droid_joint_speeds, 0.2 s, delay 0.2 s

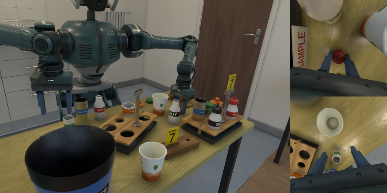R joints 117 55 -115 112 -76 83 -108, 420 -245 861, 0 0 -100, -32 -95 0, 66. L joints 90 68 -105 115 83 -76 -30, 394 305 734, 1 0 -100, -98 -21 -1, 33. Torso joints 245. Base. Camera 1054 -315 1155, -78 49 -37, 52 86 5

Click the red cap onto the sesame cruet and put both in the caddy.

[0.00, 0.00, 0.00, 0.00, 0.00, 0.00, 0.00, 0.40, 0.15, 0.05, 0.13, 0.07, 0.16, -0.22, -0.02, 0.78, 0.000, 0.000, 0.000, 0.00]
